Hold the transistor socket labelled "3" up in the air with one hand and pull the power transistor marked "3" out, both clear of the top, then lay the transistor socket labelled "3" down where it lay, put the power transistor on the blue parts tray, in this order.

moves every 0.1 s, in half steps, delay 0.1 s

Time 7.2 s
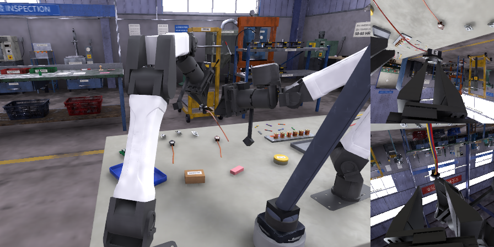C520 R527556444433514573426500433045 L515556459548572549428501569018

R465492529 L500452486
R481494523 L501466491506496499500
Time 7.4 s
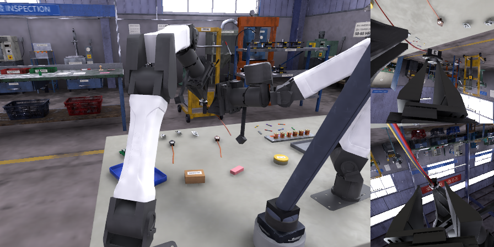C520 R523555447433513573426500432045 L514552457546573551425501566018

R490494515
hold
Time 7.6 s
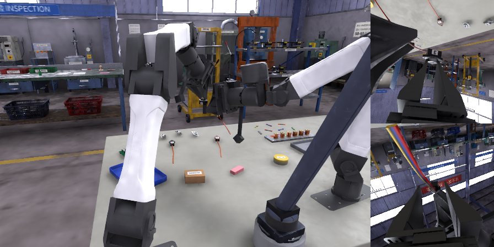C520 R522555448433513573426500433045 L514551457546573551425501566018

R494492505
hold
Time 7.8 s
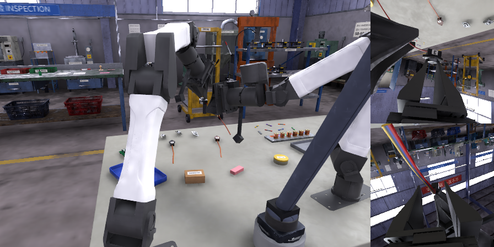C520 R521555448433513573426500433045 L514551457546572552425501566018

hold
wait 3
R488478514506496502491
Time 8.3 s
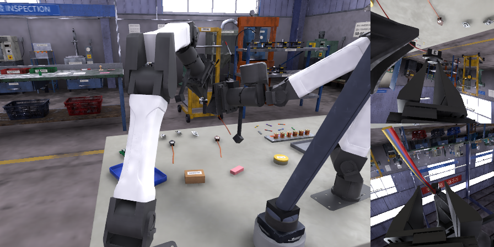C520 R521555448433514573426500433045 L514551457546572552425501566018

R479466522509492501487
R471466531508492503500
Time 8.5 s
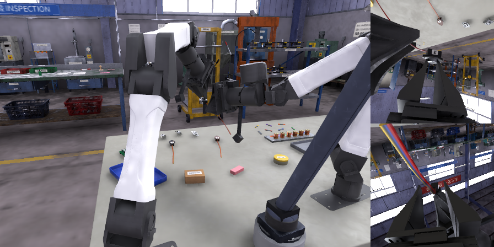C520 R521555449433513573427501432033 L514551457546572552425501566018

R470476532
R478486524503498502500
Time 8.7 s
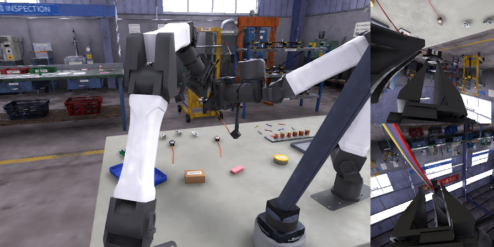C520 R519552452431511571428502430032 L514551457546572552425501566018

R487492515
hold
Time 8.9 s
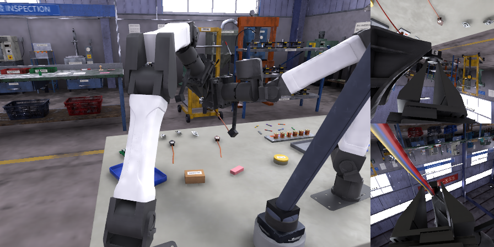C520 R517552453431511571429502430032 L514551457546572552425501566018

hold
R495490507502500501468
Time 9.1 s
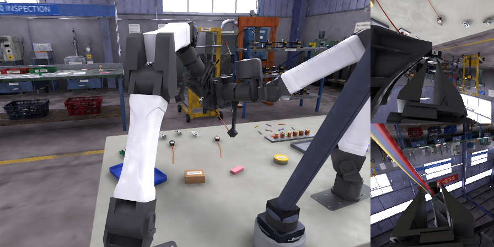C520 R517552453431511571429502430032 L514551457546572552425501566018

hold
hold
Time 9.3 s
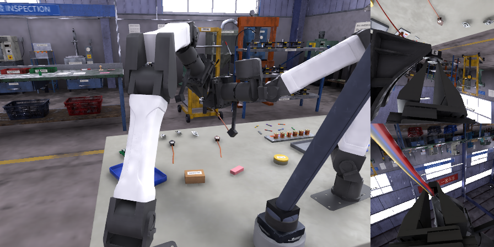C520 R517552453431511571429502430016 L514551457546572552425501566018

hold
R497496505 L502478497
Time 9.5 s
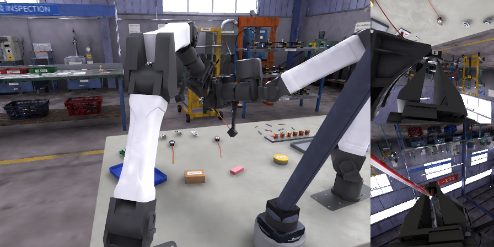C520 R517552453431511571429502430016 L514551457546572552425501566018

R499512504499498494500 L504466501510500497500
R502534504495498487500 L507452505515500496500
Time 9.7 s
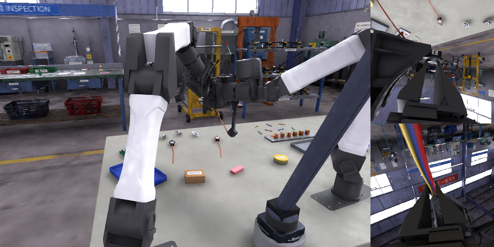C520 R517552453431511571429502430016 L514551457546572552425501566018

R509554501492500480500 L509440509521500495500
R516576499488500472500 L511428513525502493500
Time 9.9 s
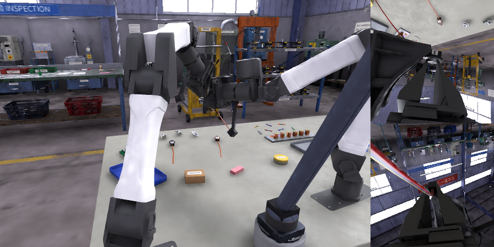C520 R517552453430511571429502430016 L514551457546572552424501565018

R521596495484500467500 L511416515529502491500
R529616491480500459500 L513402516534504490500
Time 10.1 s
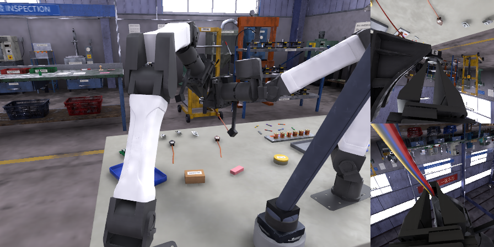C520 R517552453430512571429502430016 L514550457545572552424500565018

R535636488478500452500 L515390520540504489500
R543656484473500444500 L517376522544504487500
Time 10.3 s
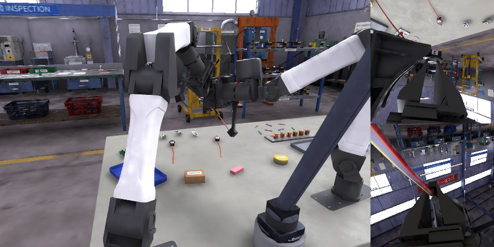C520 R517552453430512571429502429016 L514550457546572552424500565018

R552674478471500438500 L517362524549504486500
R562694475467500430500 L519350526553506484500
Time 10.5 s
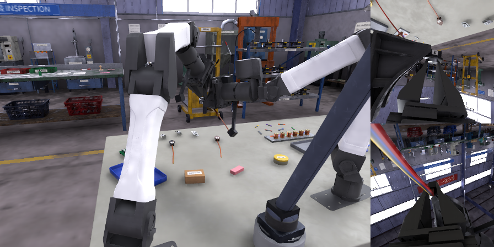C520 R517553453430512570429503429016 L514550457546572552424500565018

R570710471464500423500 L519336528559506483500
R578722467462500419500 L521326529563506481500
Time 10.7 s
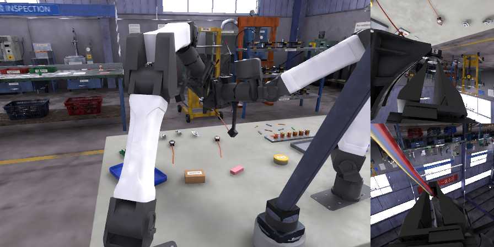C520 R517554453430514570429503429016 L514550457546572553424500565018

R575710467 L518328530
R555622478479500453500 L514378515543504489500
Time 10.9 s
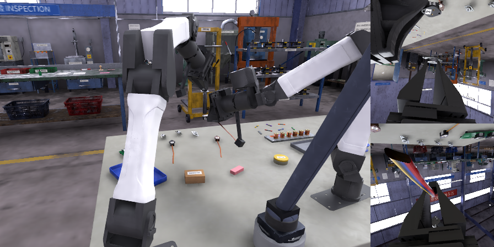C520 R522573451436536568431511429016 L515539460549561562425494566018

hold
hold
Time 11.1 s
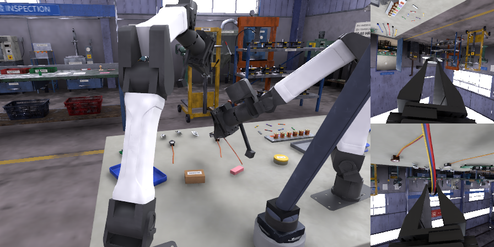C520 R526582449441548566432516428016 L516529461551553568425489565018

hold
R502496501
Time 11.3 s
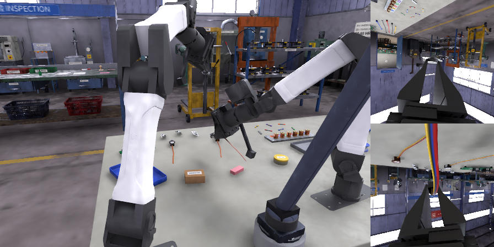C520 R527582449442548565432516428016 L516528461551551569425488565018

hold
hold
